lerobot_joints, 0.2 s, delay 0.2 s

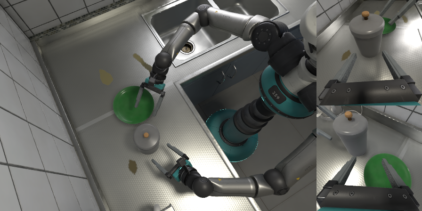R joints 30 67 -41 102 -101 38 -11, 496 -245 900, 62 43 -66, 55 -83 -3, 80. L joints 42 18 -38 73 -101 61 -52, 526 -41 887, 24 -80 -56, -96 -29 0, 80. Torso joints 241. Camera 612 78 1831, -17 -31 -93, -88 48 0
{"right_j1.pos": 29.7, "right_j2.pos": 66.7, "right_j3.pos": -40.6, "right_j4.pos": 102.2, "right_j5.pos": -101.3, "right_j6.pos": 38.2, "right_j7.pos": -11.4, "right_grip.pos": 100, "left_j1.pos": 42.4, "left_j2.pos": 18.3, "left_j3.pos": -38.2, "left_j4.pos": 73.4, "left_j5.pos": -100.8, "left_j6.pos": 60.6, "left_j7.pos": -52.1, "left_grip.pos": 100, "t1.pos": 240.6}

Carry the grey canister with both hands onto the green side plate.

{"right_j1.pos": 29.5, "right_j2.pos": 59.5, "right_j3.pos": -39.0, "right_j4.pos": 93.4, "right_j5.pos": -81.5, "right_j6.pos": 40.6, "right_j7.pos": -44.5, "right_grip.pos": 100, "left_j1.pos": 42.4, "left_j2.pos": 18.3, "left_j3.pos": -38.1, "left_j4.pos": 73.4, "left_j5.pos": -100.7, "left_j6.pos": 60.6, "left_j7.pos": -52.2, "left_grip.pos": 100, "t1.pos": 240.6}
